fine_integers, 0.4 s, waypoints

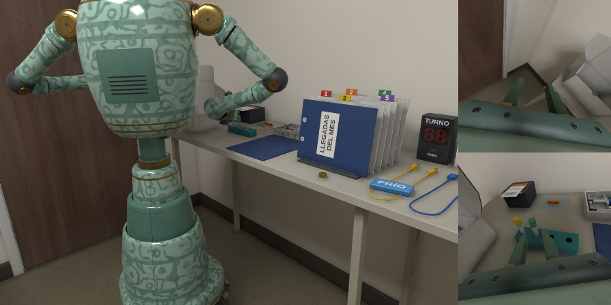R 337 -298 77, 83 -36 -44, -39 -92 1, 30. L 438 265 164, 78 -24 -58, -18 -97 17, 45. Base. Camera -1213 -379 437, 95 7 -32, 6 -100 -5
33671,-29791,7657,24425,-4948,15271,3001,43806,26525,16365,25941,-1161,13020,4466,0,0,0

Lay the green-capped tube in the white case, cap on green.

37104,-31275,4972,24370,-4954,15156,3001,43797,26518,16362,25940,-1160,13020,4466,-7,8,0
